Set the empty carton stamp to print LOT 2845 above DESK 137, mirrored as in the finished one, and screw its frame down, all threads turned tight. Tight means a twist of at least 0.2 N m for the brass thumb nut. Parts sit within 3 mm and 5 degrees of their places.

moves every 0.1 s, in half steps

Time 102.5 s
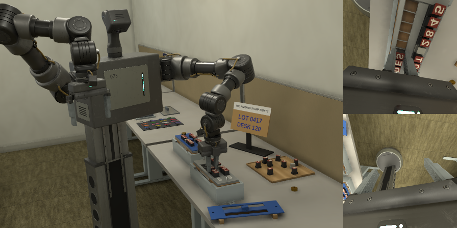C515 R433586556500600500421500439110e372506567 L535667629497599511595500531018e572568661

L500510500
hold
hold
L500500500500502500510
L500500500500502500509
L500500500500500500500
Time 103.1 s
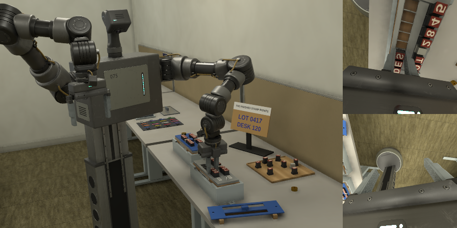C515 R433586556500600500421500439110e372506567 L535668629497599512595500530027e572569661

hold
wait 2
L500496500
L500490500
L500480500
L500470500
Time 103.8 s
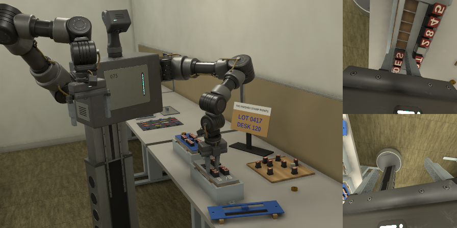C515 R434586556500600500421500439110e372506567 L535666629497599511595500530027e572567661

L513464509500506500500
L538466524498516500500e520466536
L572476540496528500500e534466562
L601492555496542500500
L620506565494552499500
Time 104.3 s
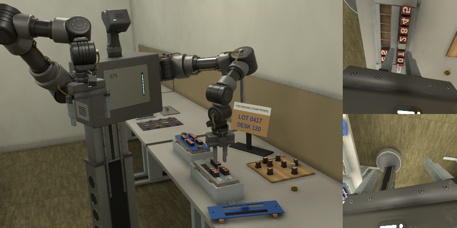C515 R433586556500600500421500439110e372505567 L547659636499600510599500513027e578560672

L625514568494562499500
L623518568494566501500
L623524568494570501500
L625528568494574501500e526524615
L623530568494576501500e518538611
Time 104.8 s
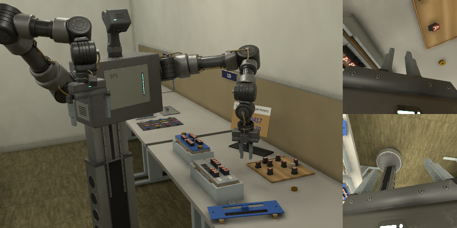C515 R433586556500600500421500439110e372505567 L577664653501600504591501459027e587563700

L623532568494574501500
L621532567494570503500
L620530563496566502500
L616530563498562500500
L603526555500552498500
